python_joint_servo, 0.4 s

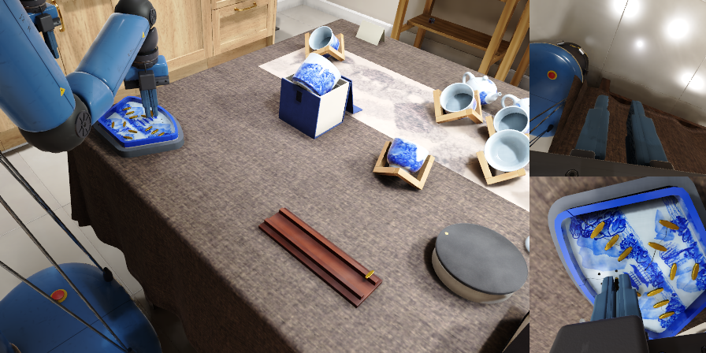R joints -37 11 94 0 -104 151, 416 37 834, 0 0 -100, -91 41 0, 5. L joints 36 -6 117 0 -111 -114, 331 400 857, 0 0 -100, 98 21 0, 22. Torso joints 700. Base. Camera 22 -744 1383, 53 53 -66, 73 -68 4
right.servo_j([-0.643, 0.184, 1.639, 0.002, -1.821, 2.638])
right.gripper.move(0.005)
left.servo_j([0.633, -0.096, 2.042, 0.002, -1.945, -1.989])
left.gripper.move(0.022)
torso.move(0.700)
base.move(0.000, 0.000, 0.000)

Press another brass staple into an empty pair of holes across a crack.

right.servo_j([-0.643, 0.181, 1.595, 0.002, -1.774, 2.621])
right.gripper.move(0.000)
